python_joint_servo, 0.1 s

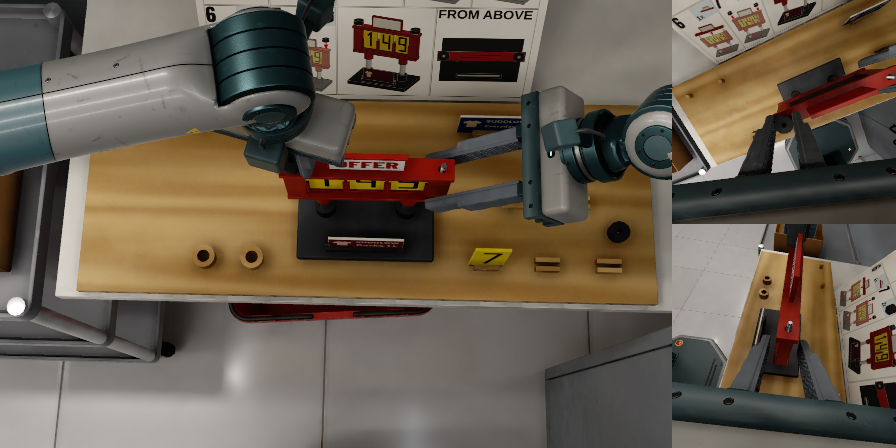R joints 73 50 -87 103 -67 47 -52, 586 -102 145, 0 74 -67, 100 0 0, 40. L joints 86 24 -81 104 -95 97 64, 587 58 215, 6 0 -100, -26 -97 -1, 25. Torso joints 840. Base. Camera 314 -18 1040, 24 3 -97, 3 -100 -3
right.servo_j([1.274, 0.865, -1.512, 1.806, -1.175, 0.822, -0.903])
right.gripper.move(0.040)
left.servo_j([1.500, 0.414, -1.418, 1.814, -1.666, 1.693, 1.126])
left.gripper.move(0.025)
torso.move(0.840)
base.move(0.000, 0.000, 0.000)

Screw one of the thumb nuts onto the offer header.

right.servo_j([1.273, 0.866, -1.512, 1.806, -1.174, 0.823, -0.904])
right.gripper.move(0.000)
left.servo_j([1.493, 0.409, -1.418, 1.789, -1.649, 1.696, 1.107])
left.gripper.move(0.000)
